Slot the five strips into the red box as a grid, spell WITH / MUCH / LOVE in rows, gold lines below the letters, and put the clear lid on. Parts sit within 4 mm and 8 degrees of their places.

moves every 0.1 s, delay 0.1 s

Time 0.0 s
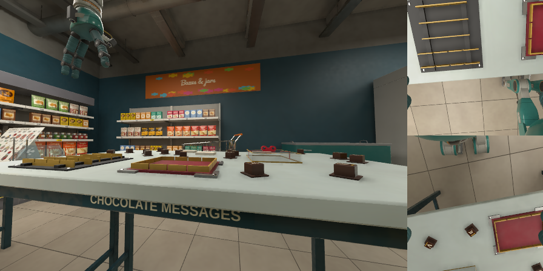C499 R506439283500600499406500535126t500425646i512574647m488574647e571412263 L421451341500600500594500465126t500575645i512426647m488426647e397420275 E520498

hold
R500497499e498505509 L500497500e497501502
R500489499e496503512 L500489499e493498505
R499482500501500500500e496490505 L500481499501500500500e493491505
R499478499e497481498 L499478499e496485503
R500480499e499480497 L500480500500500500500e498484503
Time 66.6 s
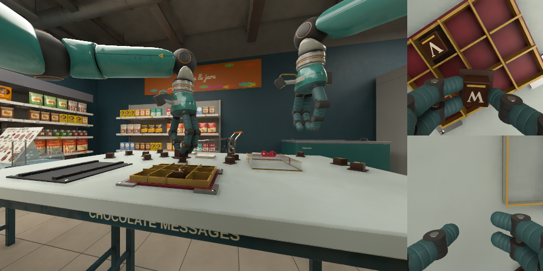C501 R570495339500600500521500598032t500475645i512524646m488524646e598447270 L484509344500600496425502566023t500521645i512481646m488481646e415459321 E520500

L471501518500467500500e480495489
L478502514500479499500
L486505509500491500500
L493506505
L498505502
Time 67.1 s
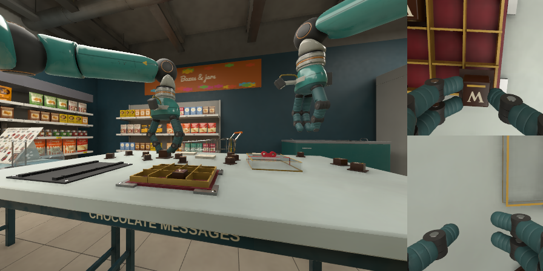C501 R570495339500600500521500598032t500475645i512524646m488524646e598447270 L471511352502600496402503521023t500521645i512481646m488481646e406459316 E520500

L500503500
L501502500
hold
L500500500
hold
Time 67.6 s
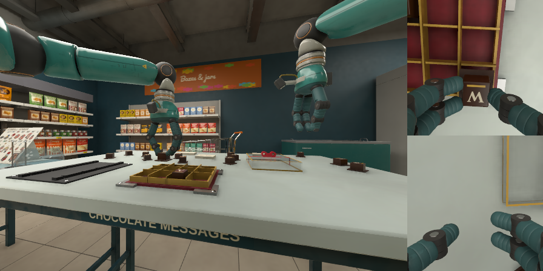C501 R570495339500600500521500598032t500475645i512524646m488524646e598447270 L470513353502600496402503521023t500521645i512481646m488481646e406459316 E520500

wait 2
L501503500501500500500
L501507499
L501508499
L500507500
L500507500
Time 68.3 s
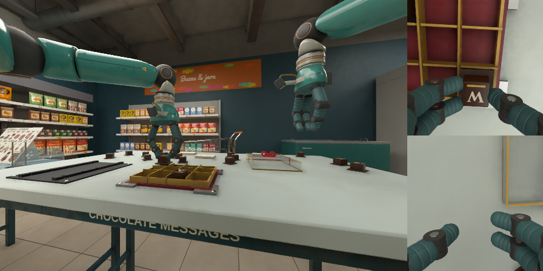C501 R570495339500600500521500598032t500475645i512524646m488524646e598447270 L471515353502600497402503521023t500521645i512481646m488481646e406460316 E520500

L500507500
L500506500
L500504500
L500502500
hold
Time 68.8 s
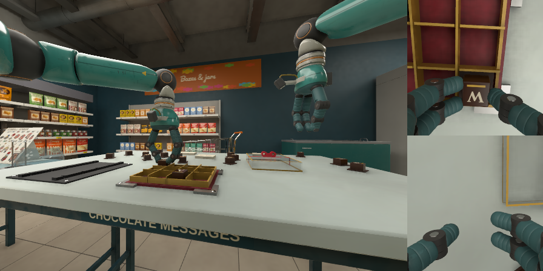C501 R570495339500600500521500598032t500475645i512524646m488524646e598447270 L471518353502600497402502521023t500521645i512481646m488481646e405461316 E520500

hold
L500501500t500491497i500507498m500507498
Lt500497499i500502499m500502499
Lt500501500i500499500m500499500
Lt500502500i500498500m500498500
Lt500503500i500497500m500497500
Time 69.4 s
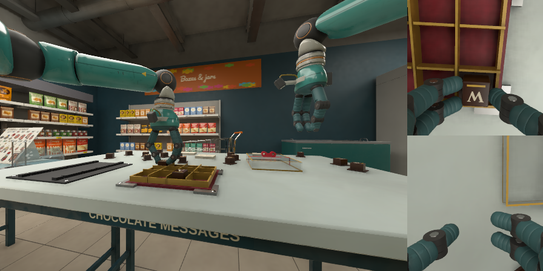C501 R570495339500600500521500598032t500475645i512524646m488524646e598447270 L471519353502600497402502521026t500522645i512480647m488480647e405461316 E520500

L500499500
L500493500
L500486500i500498500m500498500
L500477500
L500471500
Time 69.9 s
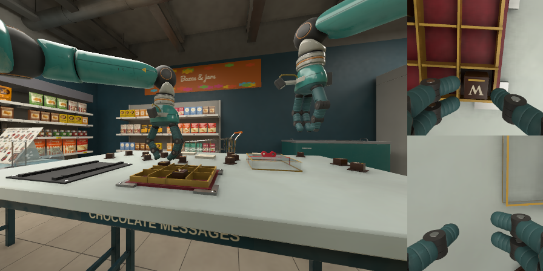C501 R570495339500600500521500598032t500475645i512524646m488524646e598447270 L470515353502600497402503521031t500525645i512477647m488477647e406460316 E520500

L500472500m500499500
L500476500t500501500
L500486500
hold
L500500500
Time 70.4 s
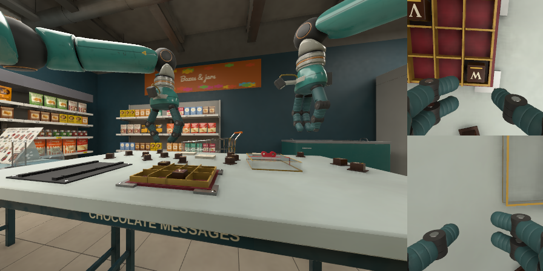C501 R570495339500600500521500598032t500475645i512524646m488524646e598447270 L470503353502600497402503521033t500525645i512476647m488476647e407456316 E520500

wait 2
B501502499
B503507498
B505512497
B506517496
B508521494
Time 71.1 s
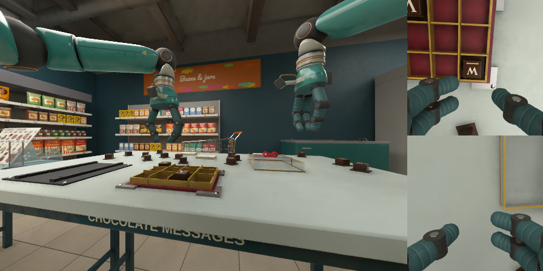C501 R570495339500600500521500598032t500475645i512524646m488524646e599447270 L470503353502600497402502521033t500526645i512476647m488476647e407456315 E520500

B509525493
B511528492
B512531491
B513533491
L500500500 B514535491
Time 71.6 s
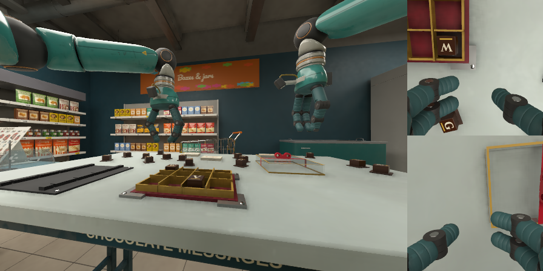C501 R570495339500600500521500598032t500475645i512524646m488524646e600447269 L470503353502600497402502521033t500526645i512476647m488476647e408456315 E520500

B514536490
B514536489
B514536490
B514536490
B514534490
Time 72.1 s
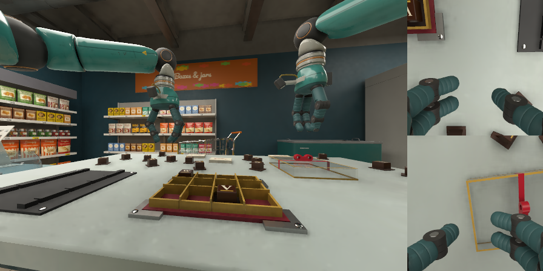C501 R570495339500600500521500598032t500475645i512524646m488524646e600447269 L471503353502600497402502521033t500526645i512476647m488476647e408456315 E520500

B513532491
B511529492
B510526493
B509522494
B507518495
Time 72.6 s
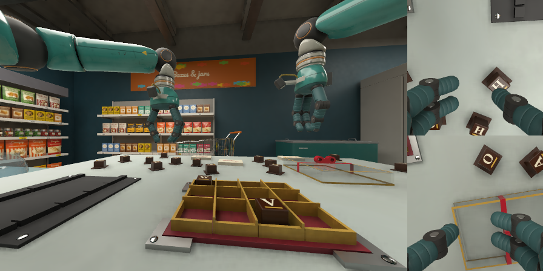C501 R570495339500600500521500598032t500475645i512524646m488524646e599447270 L471503353502600497402503521033t500526645i512476647m488476647e408456315 E520500

B505514496
B504509497
B502504499
hold
hold
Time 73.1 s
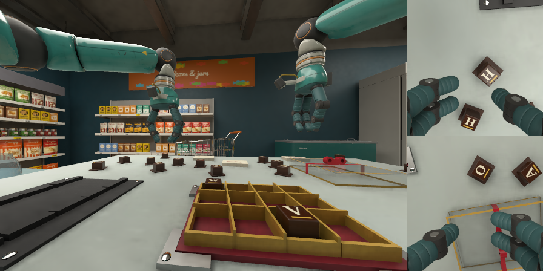C501 R570495339500600500521500598032t500475645i512524646m488524646e598447270 L471503353502600497402503521033t500526645i512476647m488476647e407456316 E520500

hold
hold
R494506503500503500500t500498500i500502500m500502500 L492502505t500502500i500498500m500498500
R488512506500507500500 L484503511500501500500
R485515507500512500500 L473504518500504500500
